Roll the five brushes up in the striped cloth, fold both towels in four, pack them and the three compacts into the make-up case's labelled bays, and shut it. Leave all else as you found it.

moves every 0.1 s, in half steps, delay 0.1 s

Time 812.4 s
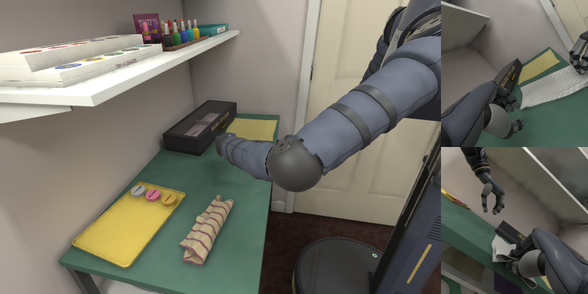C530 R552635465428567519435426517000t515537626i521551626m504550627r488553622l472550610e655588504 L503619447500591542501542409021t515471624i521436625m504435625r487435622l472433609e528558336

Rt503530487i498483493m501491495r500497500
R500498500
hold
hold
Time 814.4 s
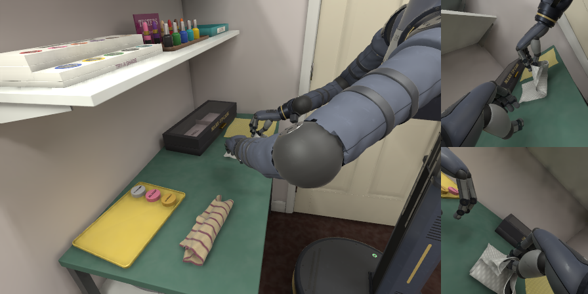C530 R528613474461591511412459524000t516539625i522551626m504549626r487547622l472549609e633579514 L512615433494590542512543410021t515471624i521436625m504435625r487435622l472433609e528545323

R453506516491500472500e436474505 L514496483499496499500
R456512516491500472500 L514496486499496499500
R459516516493500473500 L510496487500496500500
R460520512493500473500 L508500489500496500500
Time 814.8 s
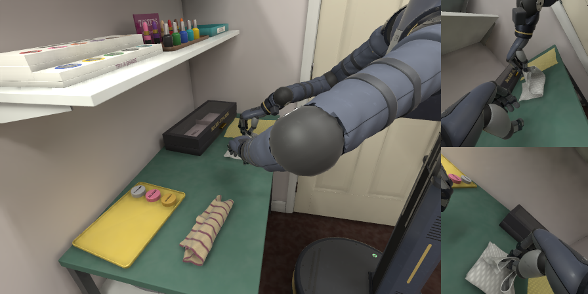C530 R519615477481598505405480525000t516539625i522551626m504549626r487547622l472549609e619574515 L514615430493591542515542411021t515471624i521436625m504435625r487435622l472433609e526539321

R463522511493500473500 L507498490500496500500
R468520510494500475500 L507498493500496500500
R473520510496500479500 L506500494500496500500
R482518507496500484500 L504500496
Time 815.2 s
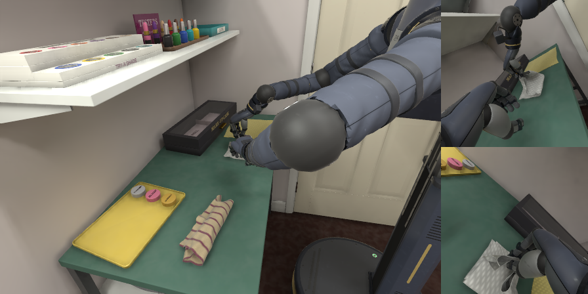C530 R512620479500600500403500526000t515539625i522551626m504549626r487547622l472549609e608570512 L516614428492591542518542411021t515471624i521436625m504435625r487435622l472433609e526536321

R489512506496500490500 L503498497500498500500
R496506501497500494500
L501500501
R500500500
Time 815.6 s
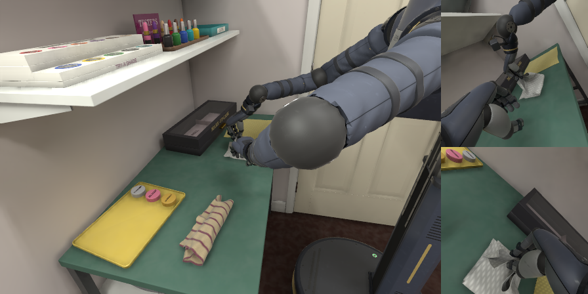C530 R510622480507600498404507525000t515539625i522551626m504549626r487547622l472549609e603569510 L516614427491591542519543412021t515471624i521436625m504435625r487435622l472433609e526535320

hold
hold
R496502501501500496500
R490504504499500490500
R484506504497500486500
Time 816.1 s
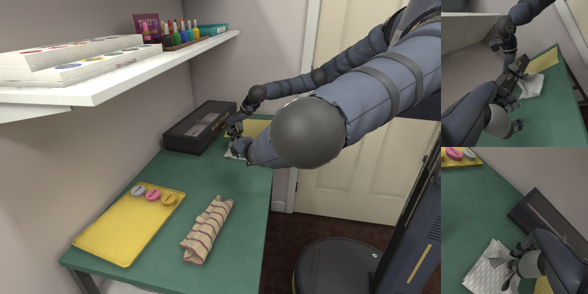C530 R509623480510599498404511525000t515539625i522551626m504549626r487547622l472549609e601568509 L516614427491591541519542411021t515471624i521436625m504435625r487435622l472433609e526535321

R483508506494500483500
R483510506494500480500
R486512506494500480500
R484514504496500482500
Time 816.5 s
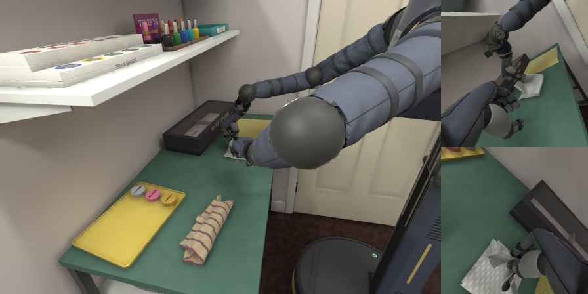C530 R506625481524597494406525525000t515539625i522551626m504549626r487547622l472549609e594565504 L516614427491591541519542411021t515471624i521436625m504435625r487435622l472433609e525535321

R486516506496500482500
R487516504496500482500
R489518503496500482500
R489518503497500483500
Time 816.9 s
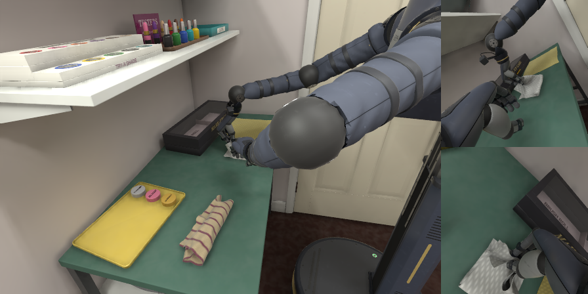C530 R504628482536593491410537524000t515539625i522551626m504549626r487547622l472549609e588563499 L516614427491591541519542411021t515471624i521436625m504435625r487435622l472433609e525535321

R492516503497500486500
R494512503497500489500
R499508501499500493500
R499504501500500497500
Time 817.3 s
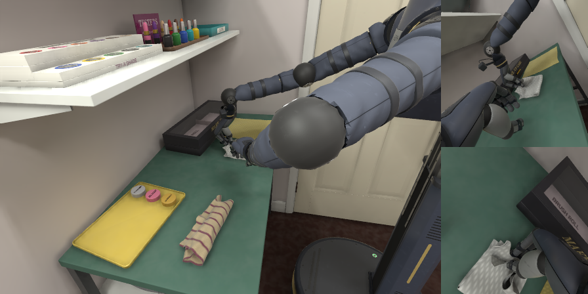C530 R503631482545588488415547522000t515539625i522551626m504549626r487547622l472549609e580558489 L516614427491591541519542412021t515471624i521436625m504435625r487435622l472433609e525535321

hold
R500500500
hold
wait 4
R496500501501500504500t502525489i498486494m501494496r500502500l500501500
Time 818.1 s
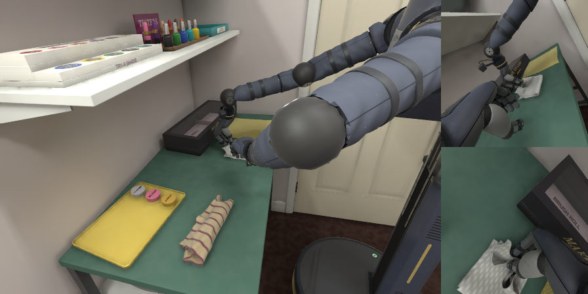C530 R503631482545588488415547522000t515539625i522551626m504549626r487547622l472549609e579558489 L516614427491591541519542412021t515471624i521436625m504435625r487435622l472433609e526535321

R493502501503498511500t501511495i499498498m500503498r500508500l499507500
R493502501503498514500t500497499i499505499m500511500r499517502l499512500
R493502504503498514500t499491500i499510500m500511500r500511500l500511500
R490502504504498516500t499489500i498511499m500512500r500508499
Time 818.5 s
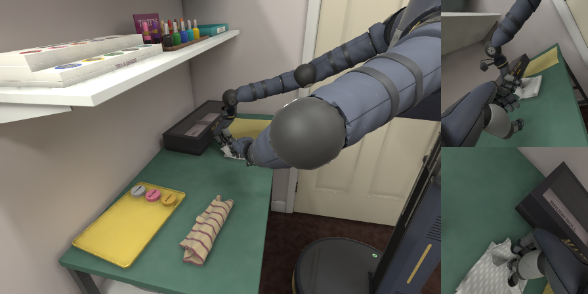C530 R501632483539592490411540522000t515540624i522554625m504555625r487558623l472557609e582560491 L516614427491591542519542412021t515471624i521436625m504435625r487435622l472433609e526535321

R490504504504496518500m500506500r501503499l501505500
R490504504504496518500t500497500i499503500
R492504506504498518500t500500501l500503500e518508521
R492502506504498518500m500499500
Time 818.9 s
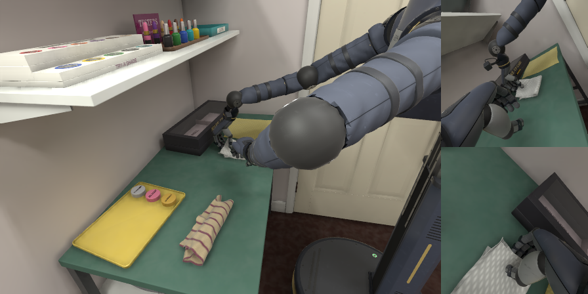C530 R498633484527596494406527521018t515530624i521564625m504563625r488563622l473564609e586563495 L516614427491591542519542412021t515471624i521436625m504435625r487435622l472433609e526535321

R493502507503496517500t500501500i500499500
R494502506501498516500
R494502506503500514500
R492500506503500514500
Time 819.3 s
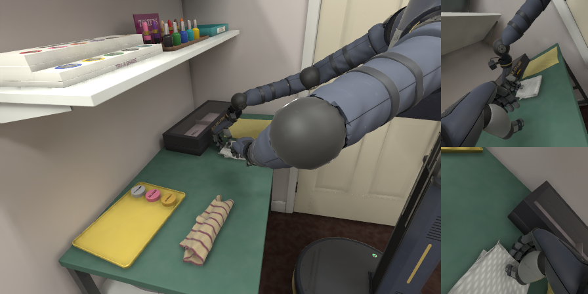C530 R496633485515599497403515520016t515531624i521563625m504562625r488563622l472565609e589565498 L516614427491591541519542411021t515471624i521436625m504435625r487435622l472433609e526535321

R490500507501500513500
R492498506503500511500
R493498507503500511500
R499490504501500510500
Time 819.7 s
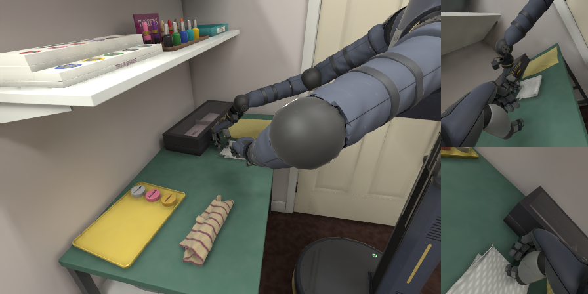C530 R494633487506600499402506520016t515531624i521563625m504562625r488563622l472565609e592566500 L516614427491591541519542411021t515471624i521436625m504435625r487435622l472433609e526535321

R501480501501500507500
R503474500501500507500
R503474500501500507500
R503474500500500506500
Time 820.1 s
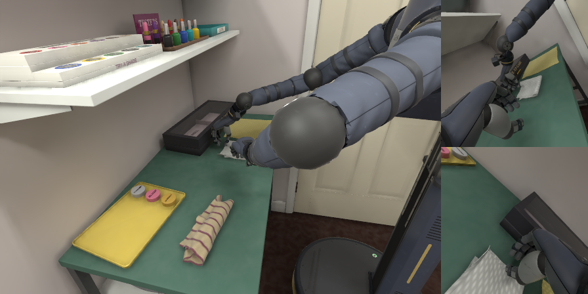C530 R494629487500600500402500520016t515531624i521563625m504562625r488563622l472565609e594567502 L516614427491591542519542412021t515471624i521436625m504435625r487435622l472433609e526535321

R501476499500500506500
R503484500
hold
R500500500
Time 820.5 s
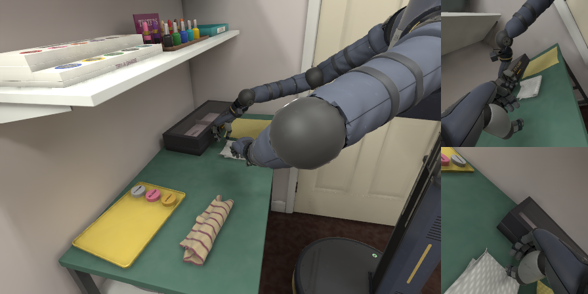C530 R494625487497600501402497521016t515531624i521563625m504562625r488563622l472565609e597567505 L516614427491591541519542411021t515471624i521436625m504435625r487435622l472433609e526535321

hold
R500498500t500496500i500504500m500505500r500505500l500504500 L501500501t500504500i500495500m500496500r500496500l500495500
R509492506501500501500t500487500i500513500m500513500r500510500l500511500 L507498510503494500500t500513500i500487500m500488500r500489500l500488500
R518484510503498506500t500479500i500521500m500521500r500516500l500519500 L513498518503484500500t500521500i500479500m500481500r500482500l499479500
R531476517501496510500t500477500i500523500r500521500l500522499 L521500527504476501500t500521500i500480500m500483501r500484501l500482500
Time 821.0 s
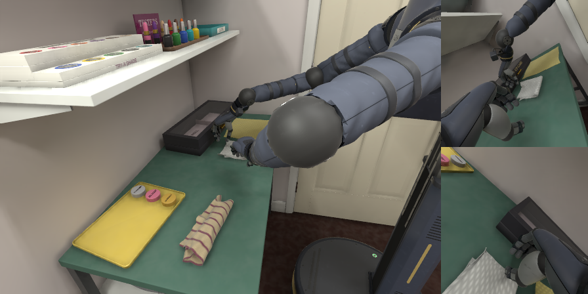C530 R495624488496600501402496520031t515524624i521570626m504570625r488569622l472572610e597567506 L517614428490590542522544413035t515478624i521428625m504428625r487428622l472425610e525535322

R540474525501494513500i500515500m500515500 L526500534504472501500m500486500r500486500l501489499
R545474528503494514500r500511500e560498551 L530502535503468503500i500494500r500491500
R547478527503494514500 L530502535504468504500l500498499
R548484528500492514500m500502500l500501500 L530502535504468504500
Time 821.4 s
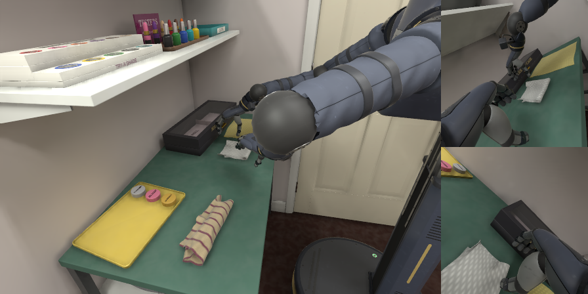C530 R503618493486599503402486516069t515505624i521589626m504588625r488588622l472591609e608568515 L522614435480589542539546421069t515495624i521411625m504411625r487411622l473412610e521536331

R550488529500492514500 L528502537506468503500l499496499
R551492531501492516500 L533504538504468504500
R551498534503492517500 L534504539504468504500
R554504534502490518500 L534506539503468503500
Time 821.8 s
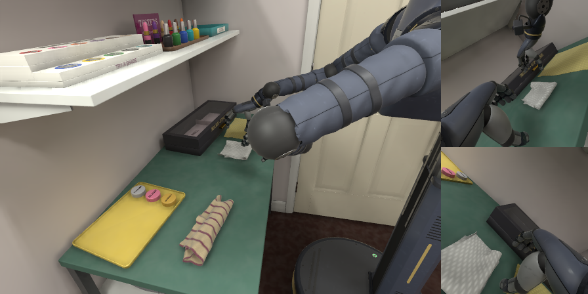C530 R514616499475597503404474510070t515504624i521589626m504589625r488590622l472592608e622567523 L528615443468587539556550434070t515496624i521411626m504411625r487410622l472409609e520547344

R555506535499490518500 L533508538503468503500
R560508536499490518500 L534512539503468506500
R560512539500488520500 L537516539503470506500e551580565
R561518541500488520500 L537520539503470506500e565586556
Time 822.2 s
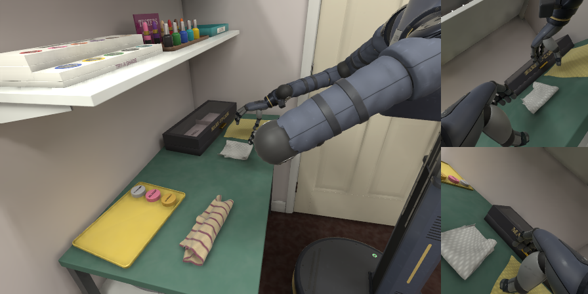C530 R525617506461592501408461503070t515504624i521589626m504589625r488590622l472592608e640566527 L535617451458585532568553449070t515496624i521411626m504411625r487410622l472408608e525560360

R561520541499488521500 L537522537503468506500e575582555
R560522536500490520500 L536520535503472506500e575572552
R554522534500490517500 L531518531501476504500e571558542
R540520525500492514500 L521516524501482504500e557542531
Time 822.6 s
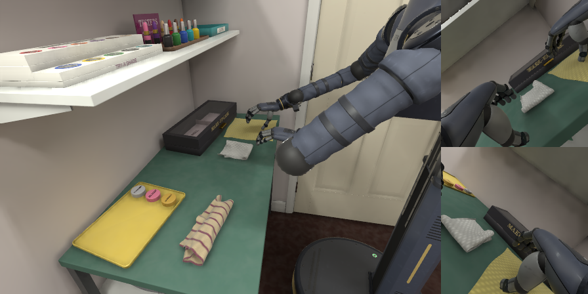C530 R538621515448585497415448495070t515504624i521589626m504589625r488590622l472592608e656566527 L542622459449583523575556466070t515496624i521411626m504411625r487410622l472408608e540577371

R526514520499494510500 L516510515501488501500e543528522
R511508508 L507506507501494501500
hold
L500500500500500500500
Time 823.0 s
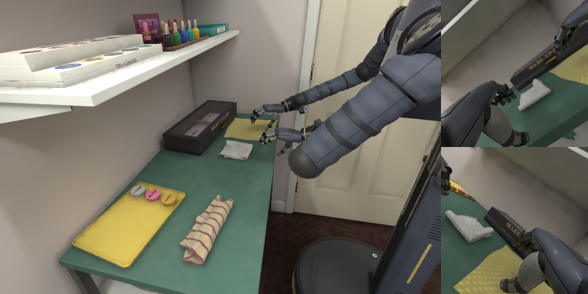C530 R542623518443582495418443493070t515504624i521589626m504589625r488590622l472592608e662567525 L545623461446582520577558472070t515496624i521411626m504411625r487410622l472408608e550584376

hold
hold
hold
B500500495
B500500482
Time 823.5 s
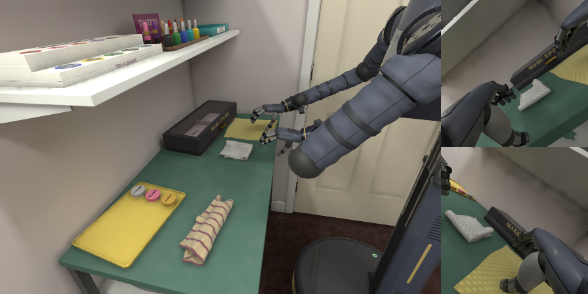C530 R542623518443582495418443493070t515504624i521589626m504589625r488590622l472592608e662567525 L545623462446582520577557472070t515496624i521411626m504411625r487410622l472408608e550584377

R503500500 B500500463
B500500448
R504500504 L503500503 B500500440
R503500503 L503500503 B500500441
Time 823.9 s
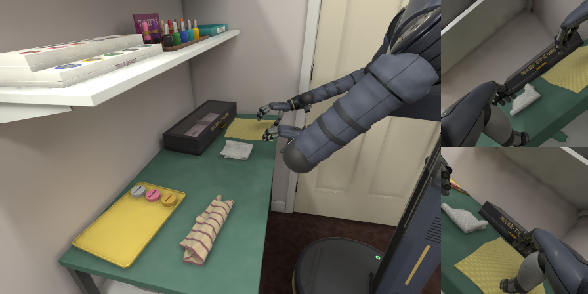C530 R553623526443582500418443500070t515504624i521589626m504589625r488590622l472592608e674567522 L551623470448582525574557465070t515496624i521411626m504411625r487410622l472408608e548584385

B500500450
B500500466
R497500497 L497500497 B501500485
L497500497 B510500491
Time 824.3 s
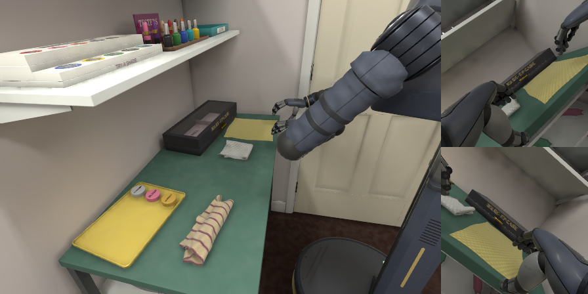C530 R573623537444582508419443513070t515504624i521589626m504589625r488590622l472592608e691567515 L562623482452582532568557455070t515496624i521411626m504411625r487410622l472408608e546584398

R496500499 B525500485
R494502503500500500500 B538499474
B543499470
B539499473
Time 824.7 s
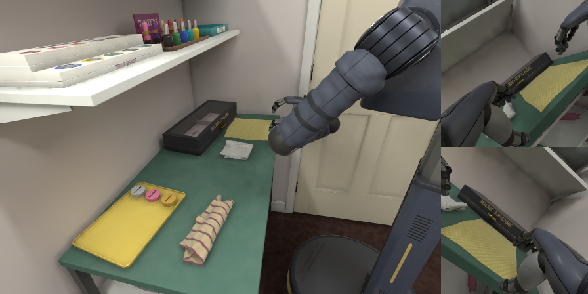C530 R573623545444582512420443516070t515504624i521589626m504589625r488590622l472592608e689567518 L559623490454582534566558452070t515496624i521411626m504411625r487410622l472408608e539584408

B526500482
hold
L506494489
hold
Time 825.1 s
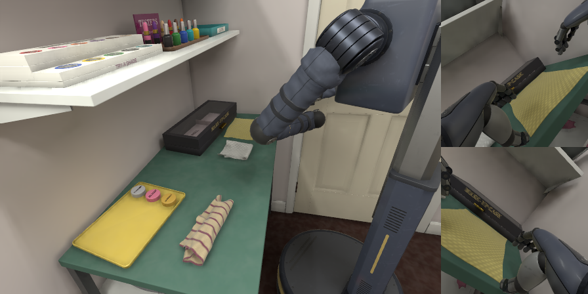C530 R571624558445582514420443521070t515504624i521589626m504589625r488590622l472592608e687567523 L555624504456582536563557447070t515496624i521411626m504411625r487410622l472408608e531584422

hold
hold
hold
hold
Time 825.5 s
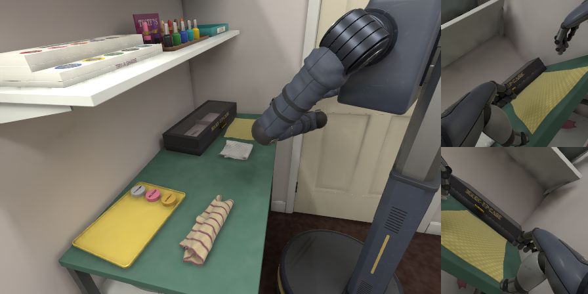C530 R572623557445582514421443521070t515504624i521589626m504589625r488590622l472592608e687568523 L555624503456582537563557448070t515496624i521411626m504411625r487410622l472408608e531584421

hold
hold
hold
R500510500 L501508501497500497500t500502500i500497500m500497500r500497500l500498499
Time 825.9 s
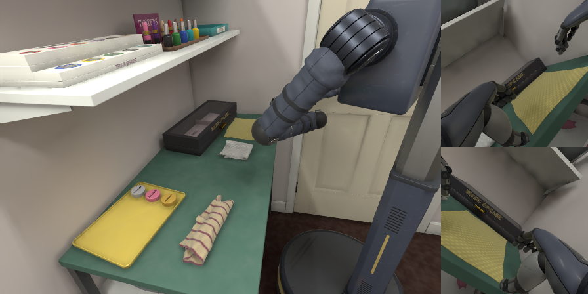C530 R572623557445582514421443521070t515504624i521589626m504589625r488590622l472592608e687568523 L555623502456582537563557448070t515496624i521411626m504411625r487410622l472408608e531584421

R501518499 L504516501494500494500t500505500i500495500m500495500r500495500l500496498e511512489
R501526496 L507524501494500492500e520520480
R501532496 L507532501494500492500e525524477
R500536497 L506536503494500494500e527522476
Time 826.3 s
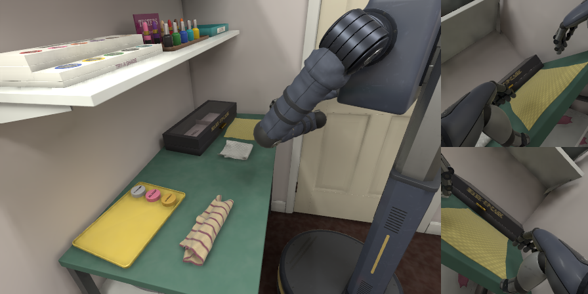C530 R572628556445582514421443521070t515504624i521589626m504589625r488590622l472592608e686571521 L556627503459585533566553446079t515500624i521406626m504406625r487406622l473408608e535588418

R500538497 L503536503496502496500e528522474
R500538497 L500534500e525520474
R500536497 L499536499499500499500
R499532499 L499532499
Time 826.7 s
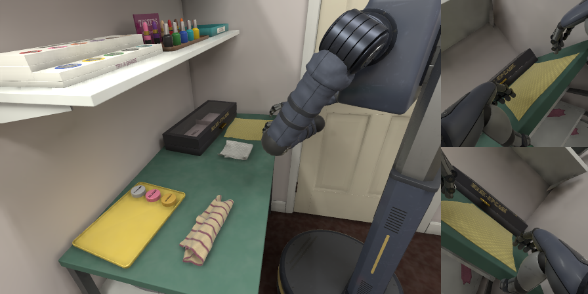C530 R572635556445582514421443521070t515504624i521589626m504589625r488590622l472592608e683574518 L557634503462587531567549444080t515501624i521406626m504406625r487405622l473408608e539591414

R500528500 L500528500
R500522500 L500522500
R500514500 L500514500
R499508499 L500506500
